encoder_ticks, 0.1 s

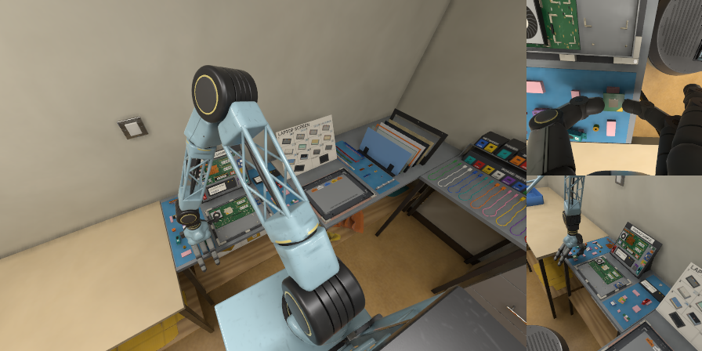R joints -4 48 27 125 -64 22 -98, 514 236 30, 0 0 -100, -100 -4 0, 27, tips 0 -27 158, 30 116 164, 0 23 160, -30 116 164. Torso joints 563. Base. Camera 12 168 935, 62 -30 -72, -44 -90 0
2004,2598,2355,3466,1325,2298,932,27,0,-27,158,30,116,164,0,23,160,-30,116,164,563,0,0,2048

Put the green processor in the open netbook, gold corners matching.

2046,2591,2377,3462,1346,2317,885,12,0,-25,157,30,116,164,0,20,159,-30,116,164,563,0,0,2048
